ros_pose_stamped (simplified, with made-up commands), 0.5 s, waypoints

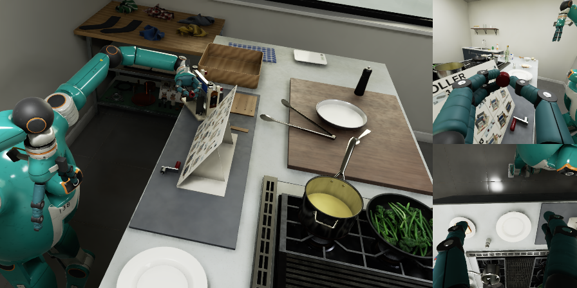R 277 -266 405, 0 1 -100, 0 100 1, 126, tips 0 -75 146, 12 74 147, -12 74 147. L 457 447 310, 38 -93 -1, -93 -38 1, 12, tips 0 14 144, 12 -16 146, -12 -14 146. Base. Camera 667 -809 1078, -5 78 -62, 98 15 10
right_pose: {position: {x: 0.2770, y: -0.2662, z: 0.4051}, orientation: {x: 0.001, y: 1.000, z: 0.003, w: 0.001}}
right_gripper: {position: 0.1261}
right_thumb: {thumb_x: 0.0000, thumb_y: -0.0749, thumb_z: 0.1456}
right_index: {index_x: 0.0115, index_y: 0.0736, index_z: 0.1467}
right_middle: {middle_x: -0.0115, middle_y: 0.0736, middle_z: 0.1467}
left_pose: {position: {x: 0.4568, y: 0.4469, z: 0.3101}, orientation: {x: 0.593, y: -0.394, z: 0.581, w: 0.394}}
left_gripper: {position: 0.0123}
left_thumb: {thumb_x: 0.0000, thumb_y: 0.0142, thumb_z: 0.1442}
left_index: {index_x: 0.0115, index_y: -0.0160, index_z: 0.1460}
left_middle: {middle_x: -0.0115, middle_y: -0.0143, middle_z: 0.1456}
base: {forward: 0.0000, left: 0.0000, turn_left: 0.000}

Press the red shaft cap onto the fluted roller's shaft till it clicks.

right_pose: {position: {x: 0.2776, y: -0.2650, z: 0.4051}, orientation: {x: 0.001, y: 1.000, z: 0.002, w: 0.001}}
left_pose: {position: {x: 0.4572, y: 0.4481, z: 0.3095}, orientation: {x: 0.592, y: -0.394, z: 0.581, w: 0.395}}
left_gripper: {position: 0.0000}
left_thumb: {thumb_x: 0.0000, thumb_y: -0.0008, thumb_z: 0.1372}
left_index: {index_x: 0.0115, index_y: -0.0020, index_z: 0.1409}
left_middle: {middle_x: -0.0115, middle_y: -0.0022, middle_z: 0.1406}
base: {forward: 0.0187, left: 0.0796, turn_left: 0.044}
